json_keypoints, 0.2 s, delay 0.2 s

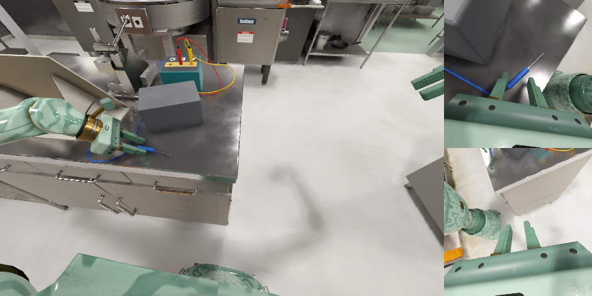R 502 -313 265, 7 59 -80, 99 -12 0, 26. L 449 322 27, 30 -54 -78, -87 -49 0, 40. Base. Camera 178 12 426, 61 10 -79, 16 -99 0
{"right": {"points": [493.3, -384.4, 361.4, 479.3, -310.3, 265.3, 524.5, -316.0, 265.1]}, "left": {"points": [412.3, 387.1, 121.1, 422.8, 307.8, 26.8, 475.0, 336.9, 27.0]}, "base": [0.0, 0.0, 0.000]}

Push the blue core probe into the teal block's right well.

{"right": {"points": [493.4, -384.5, 361.3, 479.3, -310.4, 265.2, 524.6, -316.1, 265.0]}, "left": {"points": [414.1, 385.0, 111.4, 424.7, 305.7, 17.1, 476.8, 334.9, 17.4]}, "base": [0.0, 0.2, 0.000]}
